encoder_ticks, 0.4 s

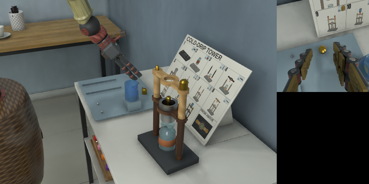R joints -21 16 47 92 -102 26 -40, 651 109 123, 58 -25 -78, -39 -92 0, 45. Torso joints 251. Base. Camera 83 -908 664, 44 76 -48, 86 -51 -2
1810,2227,2588,3097,891,2348,1588,45,251,0,0,2048

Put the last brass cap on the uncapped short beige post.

1814,2263,2631,3037,838,2349,1642,45,251,0,0,2048
